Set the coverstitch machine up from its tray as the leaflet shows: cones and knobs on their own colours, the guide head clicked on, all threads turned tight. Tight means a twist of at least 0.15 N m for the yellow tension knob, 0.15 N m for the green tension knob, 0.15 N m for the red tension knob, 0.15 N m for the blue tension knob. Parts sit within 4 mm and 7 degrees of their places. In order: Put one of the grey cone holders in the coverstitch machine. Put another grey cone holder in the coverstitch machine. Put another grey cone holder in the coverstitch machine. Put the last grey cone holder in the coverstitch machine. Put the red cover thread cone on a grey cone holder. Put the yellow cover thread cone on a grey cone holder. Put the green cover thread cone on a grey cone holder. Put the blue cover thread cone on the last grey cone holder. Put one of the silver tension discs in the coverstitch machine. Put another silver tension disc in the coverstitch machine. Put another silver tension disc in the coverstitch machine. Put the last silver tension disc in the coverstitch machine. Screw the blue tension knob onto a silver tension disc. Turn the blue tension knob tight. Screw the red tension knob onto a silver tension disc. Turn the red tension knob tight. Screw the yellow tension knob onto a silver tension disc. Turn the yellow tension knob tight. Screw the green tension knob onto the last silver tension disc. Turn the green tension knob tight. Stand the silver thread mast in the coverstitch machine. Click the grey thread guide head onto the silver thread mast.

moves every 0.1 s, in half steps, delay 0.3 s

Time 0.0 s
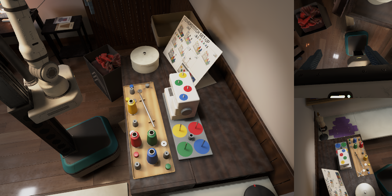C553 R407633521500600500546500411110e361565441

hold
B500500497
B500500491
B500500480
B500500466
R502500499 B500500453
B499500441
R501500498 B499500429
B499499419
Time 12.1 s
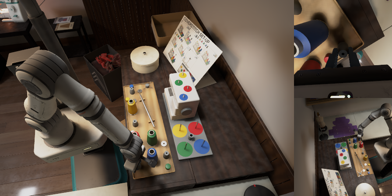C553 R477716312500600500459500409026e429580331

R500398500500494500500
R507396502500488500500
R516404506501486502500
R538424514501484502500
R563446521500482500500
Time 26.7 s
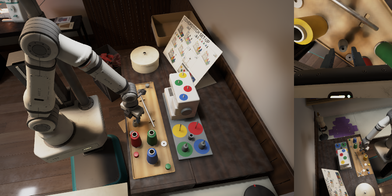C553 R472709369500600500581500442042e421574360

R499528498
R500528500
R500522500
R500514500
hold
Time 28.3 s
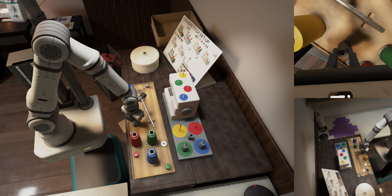C553 R472717369500600500581500442025e427577361

R539432492
R563436488501496502500
R580448482501494502500
R592458479500492500500
R596466480499492498500
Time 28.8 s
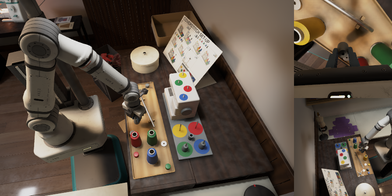C553 R477706368500600500582500443025e421574359

R596468480499492498500
R596470480500492500500
R598470479500494500500
R599470481499494498500
R594474480499494498500
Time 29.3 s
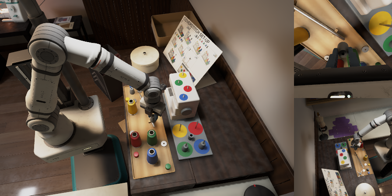C553 R500694363500600500586500448025e428578356

R590482481500494500500
R573498485500496500500
R547516490
R522518496
R506510498
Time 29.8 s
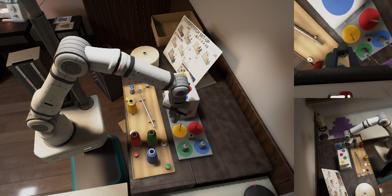C553 R526687357499600500589501453025e443588354

hold
hold
hold
R501506502
R501514502
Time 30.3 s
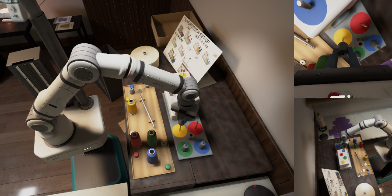C553 R532690356499600500589501454025e448593353

R500524500
R498532501
R500544500
R500556500
R500560500
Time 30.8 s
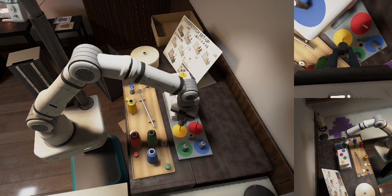C553 R532693356499600500589501454025e449594353

R500556500
R500544500
R500532500
R500520500
R500510500
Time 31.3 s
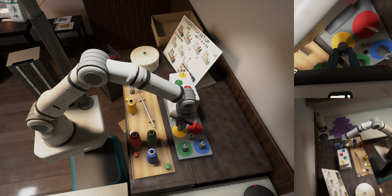C553 R532707356499600500589501454025e454599353

R500504500
hold
hold
R500500500500500500517
hold
hold
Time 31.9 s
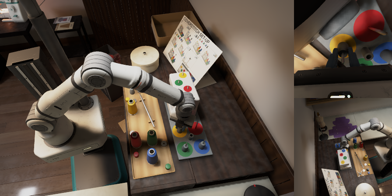C553 R532712356500600500589500454025e456601353

hold
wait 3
R500498500
R498484501
R500460500
R498432501500498500500
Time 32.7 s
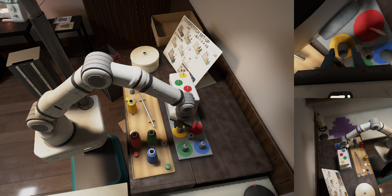C553 R532712356500600500589500454042e456601353

R498410501500496500500
R491402505500496500500
R481410514500494500500
R464430525500492500500
R446456537500492500500
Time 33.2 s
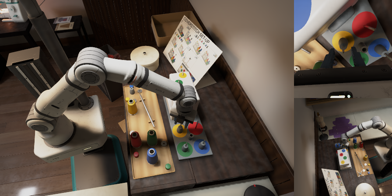C553 R532699356500600500589500455042e451595353

R431480548500490500500
R418498556501490502500
R413510559501488502500
R413514559500488500500
R414514563500488500500
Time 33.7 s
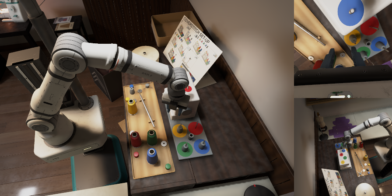C553 R521683364500600500592500462042e438584356

R416512567501486502500
R419514572501486502500
R424514575500486500500
R430514581500488500500
R438514585501488502500
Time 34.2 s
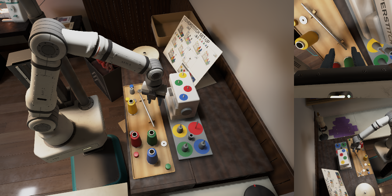C553 R498687381500600500596500473042e424576363

R441514589501488502500
R443514590502488501500
R443516590502488499500
R445522587500490500500
R458522569501492502500
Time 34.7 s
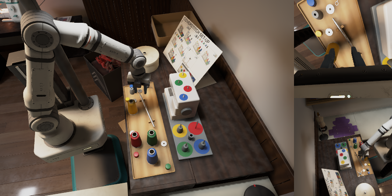C553 R480691403500600499599500484042e416573371

R479512533
hold
hold
hold
hold
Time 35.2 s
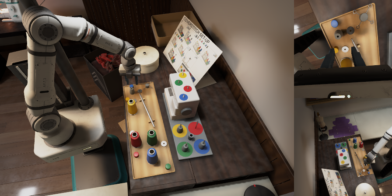C553 R469695422500600499600500492042e414575379

R501500498
R503500495 B499500502
R505500494 B498500505
R504500493500502500500 B498500509
R503500491 B497500515
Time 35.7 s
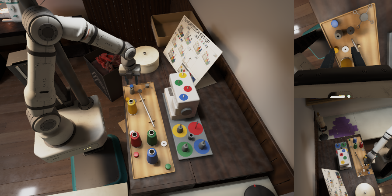C553 R469695421499600500600501492042e414575379

R504500486 B497500519
R508500483499502498500 B496499522
R511500480499504498500 B496499525
R512500476500506500500 B495499528
R514500471500506500500 B495498530
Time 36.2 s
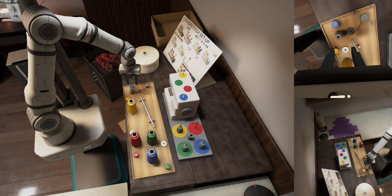C553 R469695422499600500600501493042e414575380

R517500466500506500500 B494498532
R518500463500506500500 B494498533
R520500461500508500500 B493497534
R520500461500508500500 B494497534
R521500458500508500500 B494496535
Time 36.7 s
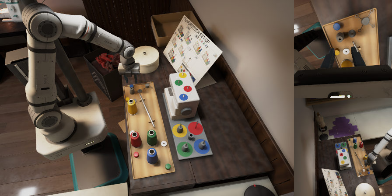C553 R468695424500600500600500495042e413574383

R522500456500508500500 B494496534
R521500458500510500500 B493495533
R519500459498510501500 B494495532
R521500458498508501500 B494495530
R521500458500508500500 B494494528
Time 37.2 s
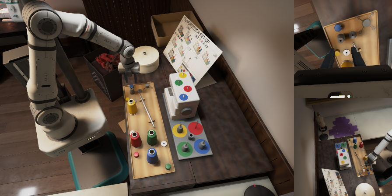C553 R468695425500600500600501496042e413573385

R518500463499508498500 B494494525
R517500466499508498500 B495494523
R518500468500508500500 B495493521
R513500473500506500500 B496493519
R510500478500504500500 B496493516
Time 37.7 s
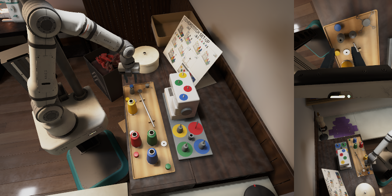C553 R468695425500600500600500496042e412573387

R508500483500504500500 B496493513
R504500486500504500500
R504500486500504500500
R507500488
R504498493500502500500
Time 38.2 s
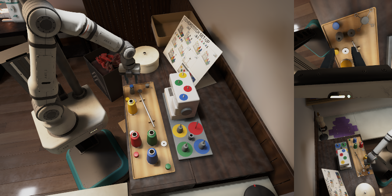C553 R468695424500600500600500494042e412572387

hold
R499500498
hold
hold
hold
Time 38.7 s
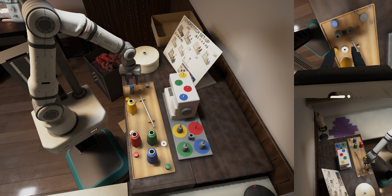C553 R469695422500600500600500493042e412572386

R493512511500498500500 B500500500
R485528521499494498500
R482546524499490498500
R481556527500490500500
R487552519500494500500
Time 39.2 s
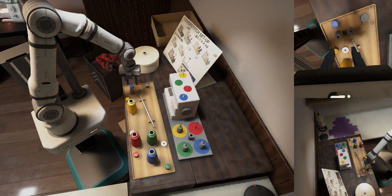C553 R469697422500600500600500494042e413572386

R495540506
R498520501
hold
hold
hold
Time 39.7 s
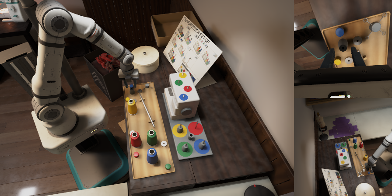C553 R465709427500600500600500499042e418577394

R501512498
R501524498501500502500
R502530499
R502528499
R500520500
R500512500
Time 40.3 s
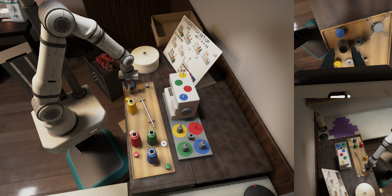C553 R465712427500600500600500499042e420578395

hold
hold
hold
R500500500500500500460
R500500500500500500460
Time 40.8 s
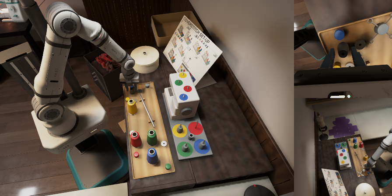C553 R465717427500600500600500499042e424581397

R500500500500500500460
hold
R500500500500500500468
hold
R502484499
R502458499
R504432493502498499500
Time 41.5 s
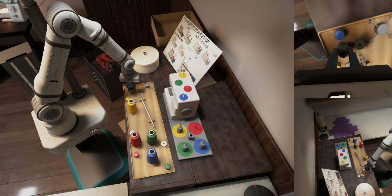C553 R465716427500600500600500499025e424581397

R509414483
R521412467500496500500
R533422450498494501500
R543438435498494501500
R552450422500494500500
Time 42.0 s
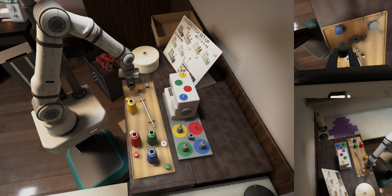C553 R467704425500600501600500500025e416575391

R556458415499492498500
R560460413498492499500
R558460414498492501500
R558460414498490501500
R560460415499490498500
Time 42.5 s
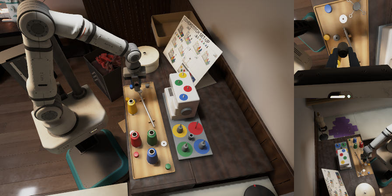C553 R478687407500600501600500506025e411570379

R566460420499490498500
R575460428498490501500
R581458436498490501500
R589460449499490498500
R594460459499490498500
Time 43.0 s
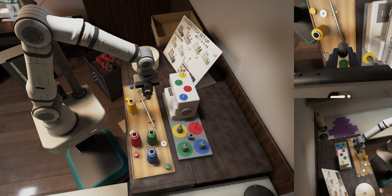C553 R494676385500600501599500515025e415571371

R599460467500490500500
R602460470500490500500
R602460470499490498500
R600460470499492498500
R598466471499492498500
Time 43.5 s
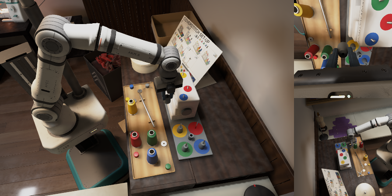C553 R518665371499600501597500524025e430578367

R594476472499492498500
R582496476500492500500
R565526481500494500500
R545558489499494498500
R524586495499494498500
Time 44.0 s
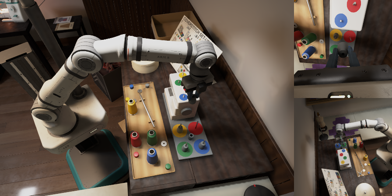C553 R544656363500600500595500532025e451595364

R508602500499494498500
R502608499500494500500
R500598500
R500578500
R500548500
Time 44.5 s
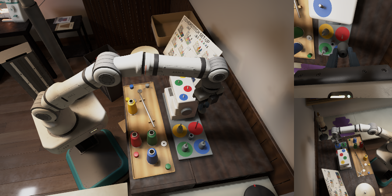C553 R554673359500600500593500538025e462609362

R498520501
hold
hold
hold
hold
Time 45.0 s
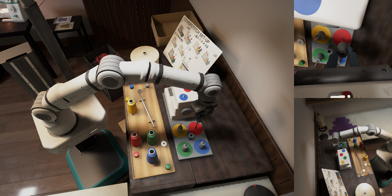C553 R554690359500600500592500539025e464612362

R498504499
R496512495
R496524495
R499534498
R500546500
R500554500
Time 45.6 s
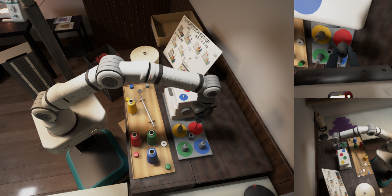C553 R554692359500600500592500539025e464612362

R500558500
R500556500
R500544500
R500530500
R500520500
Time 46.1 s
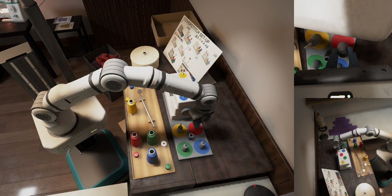C553 R554706359499600500592500539025e466616362

R500512500
hold
hold
hold
R500500500498500501535
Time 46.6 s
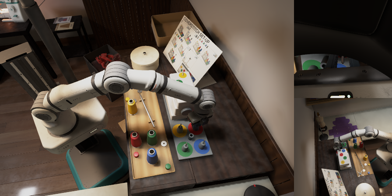C553 R554712359500600500592500539025e468619362

hold
R500498500
hold
hold
hold
hold
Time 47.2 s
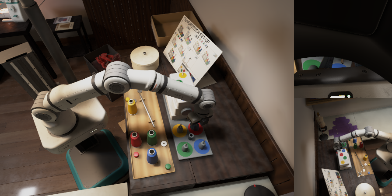C553 R554712359499600500592501539050e468619362

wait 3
R500484500
R500460500
R496434499
R489414499
R475412495500498500500
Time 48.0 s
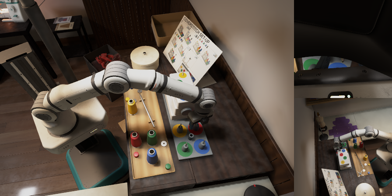C553 R554710359499600500592501539060e468619362

R457428490
R437454485500498500500
R417474481
R402488479500498500500
R395496477500496500500
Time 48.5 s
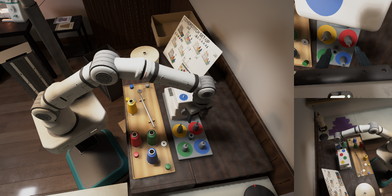C553 R547690357500600500592500540060e460606361

R395502475
R395504475501498502500
R393504476501496502500
R393502476
R393502476
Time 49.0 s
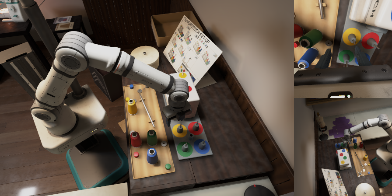C553 R520688352501600500591500542060e441586359

R393504477501498502500
R395506477501496502500
R397508476
R413514480
R440520487
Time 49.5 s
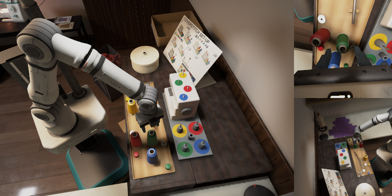C553 R491689346500600500589500545060e422574358

R469520493498498501500
R489510497
R498502499
hold
hold
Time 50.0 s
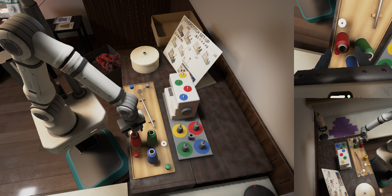C553 R475694342500600500589500546060e410569357

R502512499
R501528498
R501544498
R500552500500502500500
R500544500
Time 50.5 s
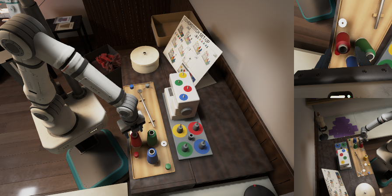C553 R475695342500600500589500546060e411570357

R500530500
R500514500
hold
R500500500
hold
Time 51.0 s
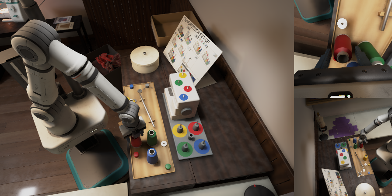C553 R475706342500600500589500545060e420573355

R500500500500500500495
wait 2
R500500500500500500495
R500500500500500500495
R500500500500500500495
R500498500500500500495
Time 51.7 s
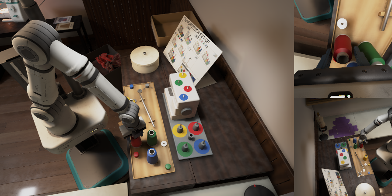C553 R475706342500600500589500545052e420574355

R500498500500500500495
hold
R500500500500500500495
R500500500500500500495
R498500501500500500504
R498494501
R500472500
R500444500
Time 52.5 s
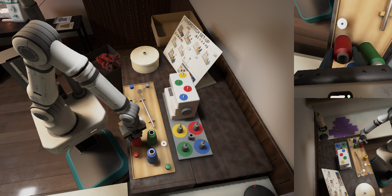C553 R475706342500600500589500545045e420574355

R500416500
R500400500
R506396500
R516404504501502502500
R536420510
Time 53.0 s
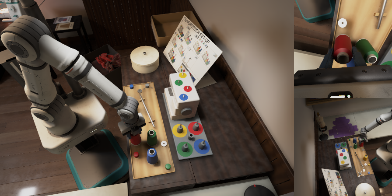C553 R475696342500600500589500545045e412570357

R560438513500502500500
R582464517502502499500
R594486522502504499500
R603502524
R605506525500502500500
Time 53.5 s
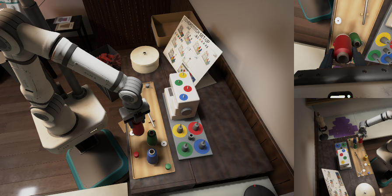C553 R482672343499600500590501544045e404567360

R605506525499502498500
R607506524499504498500
R605506525
R605506525
R605506523499502498500
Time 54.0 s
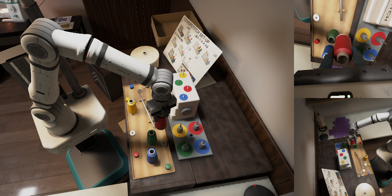C553 R509671349499600500591501542045e425576359

R605508523499504498500
R603514524
R597520523
R570528517
R540530507502502499500
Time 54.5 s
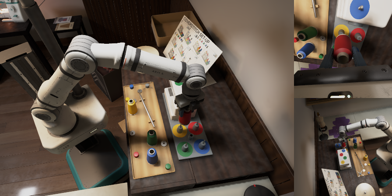C553 R538673355499600500592501539045e448593361

R515518502
hold
hold
hold
hold
